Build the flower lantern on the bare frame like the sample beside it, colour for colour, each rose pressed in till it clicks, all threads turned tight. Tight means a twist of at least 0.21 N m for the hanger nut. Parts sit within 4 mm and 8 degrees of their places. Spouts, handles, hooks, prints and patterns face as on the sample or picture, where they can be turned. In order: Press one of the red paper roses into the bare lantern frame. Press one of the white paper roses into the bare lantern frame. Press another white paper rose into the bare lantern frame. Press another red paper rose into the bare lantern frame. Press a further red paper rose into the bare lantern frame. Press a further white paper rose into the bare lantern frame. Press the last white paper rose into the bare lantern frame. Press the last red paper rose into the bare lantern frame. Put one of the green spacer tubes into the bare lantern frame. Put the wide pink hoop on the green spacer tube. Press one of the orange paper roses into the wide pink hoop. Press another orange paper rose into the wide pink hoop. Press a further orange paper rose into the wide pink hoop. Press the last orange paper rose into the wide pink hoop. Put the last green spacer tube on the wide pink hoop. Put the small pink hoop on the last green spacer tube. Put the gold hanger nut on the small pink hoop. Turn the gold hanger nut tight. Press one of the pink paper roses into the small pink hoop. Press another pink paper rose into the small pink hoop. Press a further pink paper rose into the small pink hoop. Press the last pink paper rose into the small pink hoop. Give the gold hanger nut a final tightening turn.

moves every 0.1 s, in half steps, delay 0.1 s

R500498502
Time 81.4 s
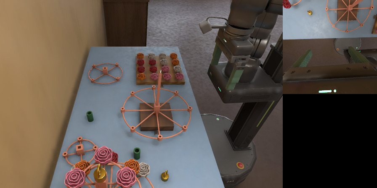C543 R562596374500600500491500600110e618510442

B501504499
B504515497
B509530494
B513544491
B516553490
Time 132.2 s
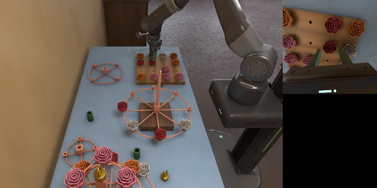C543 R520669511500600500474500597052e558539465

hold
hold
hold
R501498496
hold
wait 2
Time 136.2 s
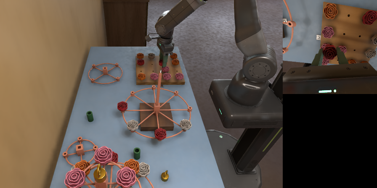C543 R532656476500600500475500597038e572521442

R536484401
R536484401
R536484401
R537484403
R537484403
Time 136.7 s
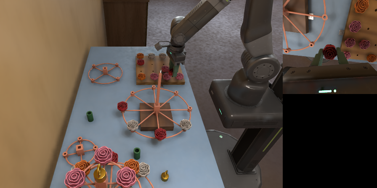C543 R542652449500600501475499597038e584514427

R534484401
R534486400
R534488401
R535492403
R532498410
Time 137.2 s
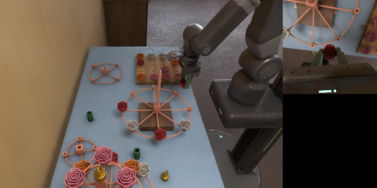C543 R552648423500600501475499597038e598510417

R523508431
R514516454
R507512476
hold
R500500500
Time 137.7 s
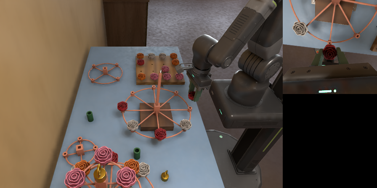C543 R557650407500600501474500597038e600510412

hold
hold
hold
R500500502
R499502502
hold
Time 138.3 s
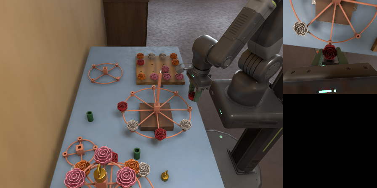C543 R557650407500600500475500597038e600510412

hold
hold
R502526501
R502550501
R500552500
R500540500500500502495
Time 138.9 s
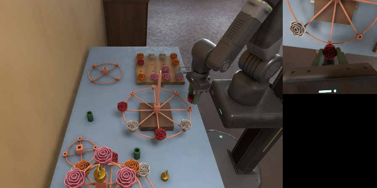C543 R557656408500600500475500597038e593512408

R502528500
R502522500500500500493
R500516502
R500510502
R500510502
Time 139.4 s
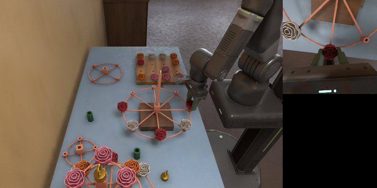C543 R557664407500600500475500597041e582516402

R502514500
R502518501
R502522501
hold
R502524501
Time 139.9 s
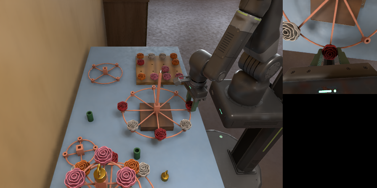C543 R557665407500600500474500597042e580517401

hold
hold
R502512501
R502502501500500500510
R502500501
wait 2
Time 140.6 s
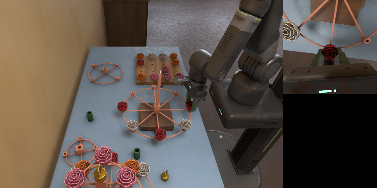C543 R557665407500600500474500597042e581517402

hold
hold
R500494500
R500474500
R497454507
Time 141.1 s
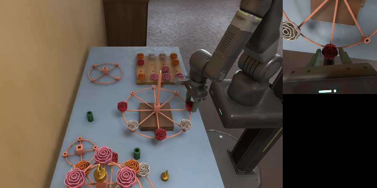C543 R557664407500600500474500597052e582517402

R491462539
R478484573
R471500593
R469504602
R469504604
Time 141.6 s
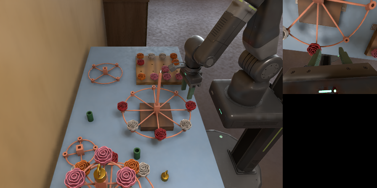C543 R552658423500600499474501597052e587513413

R469506604
R469506602
R469506602
R469504604
R469506604
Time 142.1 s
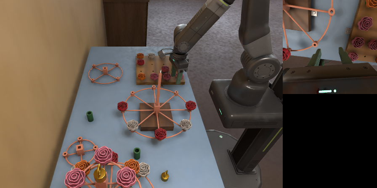C543 R544659450500600499474501597052e578516427

R469506604
R469506602
R469504602
R471504601
R471504601
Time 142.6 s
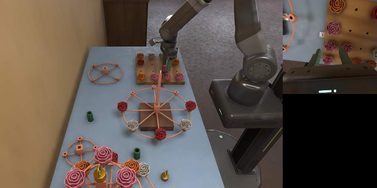C543 R535660478500600499474501597052e571522443

R471506601
R470506600
R470506600
R470506600
R470508598
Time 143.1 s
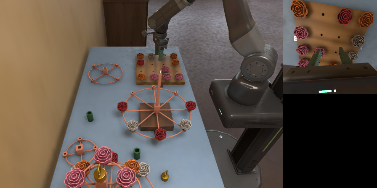C543 R527662505500600500474501597052e565530459

R471514595500502502500
R475520586
R482526564
R489528540
R496518517
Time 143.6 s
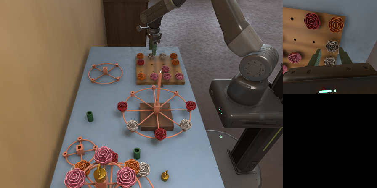C543 R520668527500600499475501597052e559542473

hold
hold
hold
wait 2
R503496495
hold
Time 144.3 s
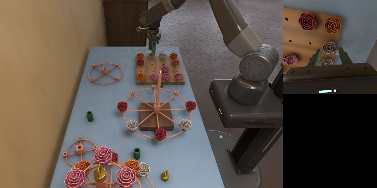C543 R519669528499600500475500597052e558545475

hold
hold
R501516498501498498497
R501532498
R500534498
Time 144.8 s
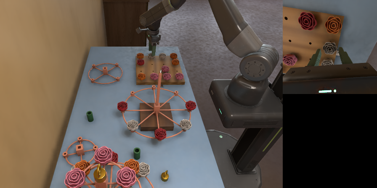C543 R520671528501600500474500597052e557545475

R502526500500500500497
R502516500
R501510498500500502497
hold
R501498498500500500497
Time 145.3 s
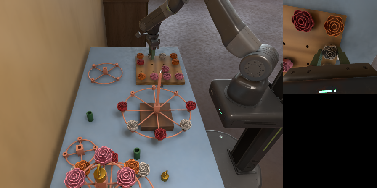C543 R519677528500600500474500597044e555549477

R502498500
hold
R502498500500500500497
R501498498
hold
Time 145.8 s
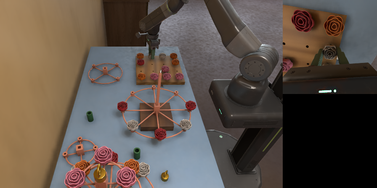C543 R519677528501600500474500597039e555549477

hold
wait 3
R501494498
R501472498
R501448496
R496432476
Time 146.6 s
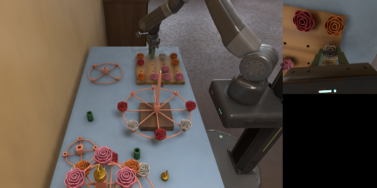C543 R519675528501600500474500597039e555548476

R489428453
R479440427
R474458409
R473472402
R472476400
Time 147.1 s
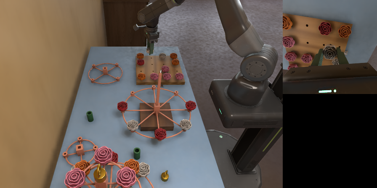C543 R515660514501600500474500597039e559536464

R472480398
R474480397
R474480397
R474482397
R472482398
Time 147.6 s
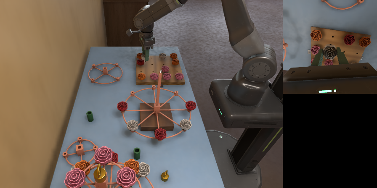C543 R508654487501600500474500597039e560530447

R472482398
R472480398
R474482399
R474484399
R472486400
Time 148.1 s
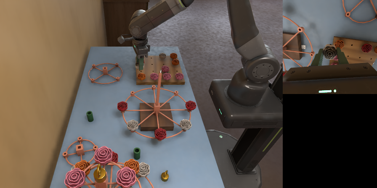C543 R500650459501600500474500597039e560526432

R472490400
R474496406
R481506428
R489514453
R495512479
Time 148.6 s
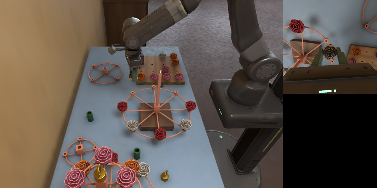C543 R493649435501600500474500597039e559527420

hold
hold
R502498500
R502498500500500502500
R502502500
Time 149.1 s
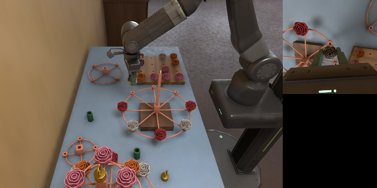C543 R492650432501600500474500597039e558528419

R502526501
R502550501
R502552501
R502538500499502502494
R502526500
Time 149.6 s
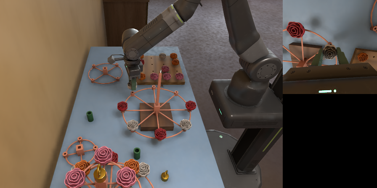C543 R492659432500600500474500597039e553531419

R502522500500500500500
R502516500
R502510500
R502512500
R502516500
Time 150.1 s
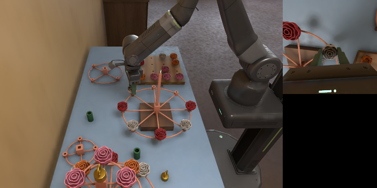C543 R492664432500600500475500597042e550534419

R502524500
R502530500
R502530500
hold
hold
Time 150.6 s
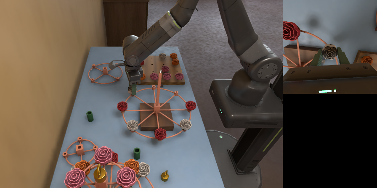C543 R492665432500600500475500597042e549534419

R502516500
R502502500500500500510
R502500500
R502498500
hold
hold
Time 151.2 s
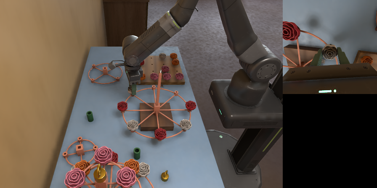C543 R492665432500600500475500597051e549534419

hold
R502494500
R500472500
R503454505
R519462539
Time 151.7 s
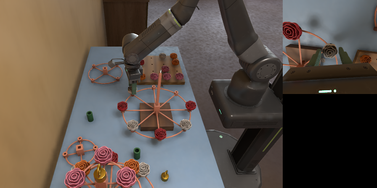C543 R492661432500600500475500597052e551533419

R538484573
R545500594
R547504596
R548506598
R548504598
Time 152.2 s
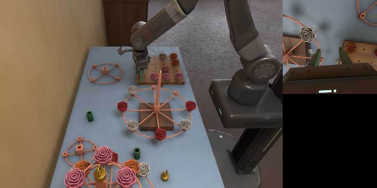C543 R502658453500600500475500597052e556529429

R550504597
R548504598
R548506598
R547506596
R547504596
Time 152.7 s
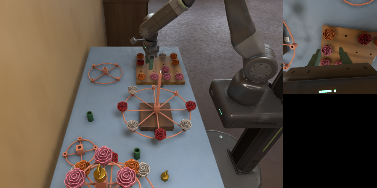C543 R514660479500600499475500597052e560528444

R550504597
R550504597
R547506596
R547508596
R547510596
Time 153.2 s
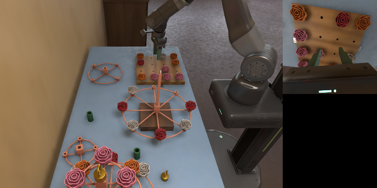C543 R526662506500600500475500597052e564531459

R546514592
R543520584
R533528562
R521528538
R510518516
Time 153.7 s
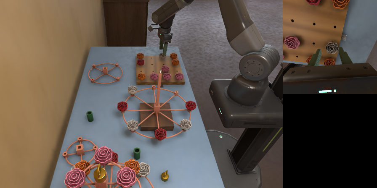C543 R537668527500600499475500597052e567537474

hold
hold
hold
R499514496500500500497
R499530496
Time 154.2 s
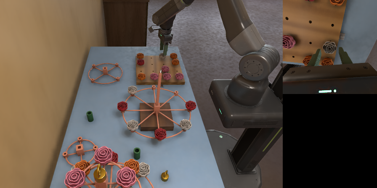C543 R537669529500600500475500597052e566539477

R499534496
R501526498
R501516498
R502510500500500500497
hold
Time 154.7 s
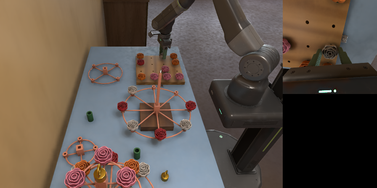C543 R537677528500600500475500597046e563543479

R501500498500500502497
hold
R501498498500500500497
hold
hold
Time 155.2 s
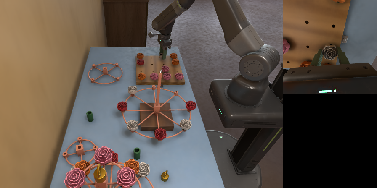C543 R537677528500600500475500597042e563544480

R502498500500500500497
hold
hold
R501498498
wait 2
R501494498
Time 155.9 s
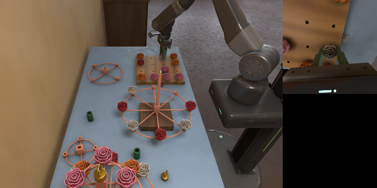C543 R537677528500600500475500597039e563544480

R501470498
R503444493
R504428472
R505428443
R509442416
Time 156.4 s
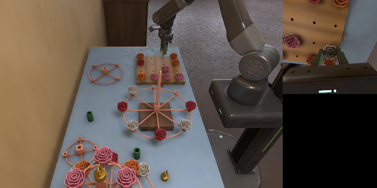C543 R537665525500600500475500597039e567537475

R511458397
R511470391500500500500
R511476389
R511480389
R509480389
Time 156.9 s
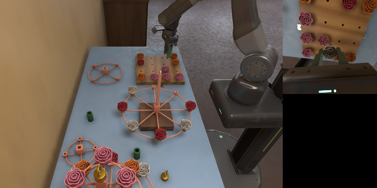C543 R540656497500600500475499597039e574524456

R511480389
R510480387
R510480387
R510480387
R511482389
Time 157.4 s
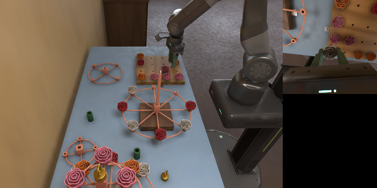C543 R542651467500600501475499597039e582516437

R511484389
R509488389
R508494395
R505506419
R504514446
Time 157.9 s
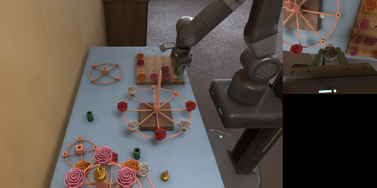C543 R545648439500600501475499597039e592511423

R502512473
hold
hold
hold
hold
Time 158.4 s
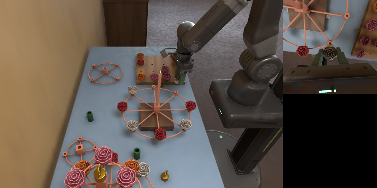C543 R546650434500600500475500597039e591512420

hold
R498500500
hold
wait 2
R502528500
R502554500
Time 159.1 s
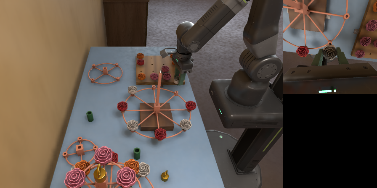C543 R545650434500600500475500597039e590512420

R500554500
R500538500500500498495
R502528501
R502522501500500500493
R502516500
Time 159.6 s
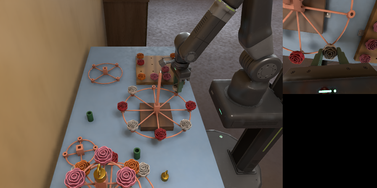C543 R545662434501600500475500597040e576517420

R502512500
R500512500
R500514500
R500520500
R500524500
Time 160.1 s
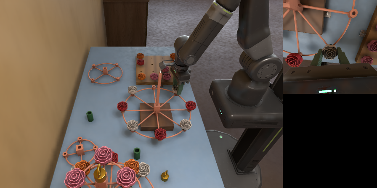C543 R545665434500600500475500597042e572519419

R500526500
hold
hold
R500514500
R500504500500500500510
R500502500
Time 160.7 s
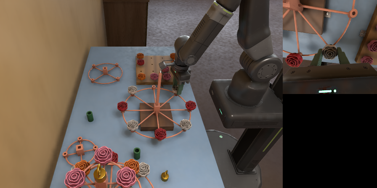C543 R545665434500600500475500597042e572519419

hold
R500500500
hold
hold
R502496501
